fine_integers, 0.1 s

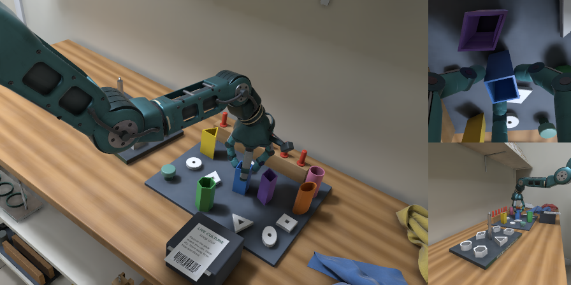R 591 -175 83, -1 1 -100, -82 57 1, 39, tips 0 -28 152, 24 14 152, -23 14 152. Base. Camera -79 -485 711, 68 41 -61, 58 -81 10
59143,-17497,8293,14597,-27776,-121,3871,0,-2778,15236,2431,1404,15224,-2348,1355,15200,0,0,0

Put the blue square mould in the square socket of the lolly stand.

59147,-17501,8384,14596,-27774,-122,2039,0,-1778,14836,1231,704,14724,-1248,755,14700,6,0,-3
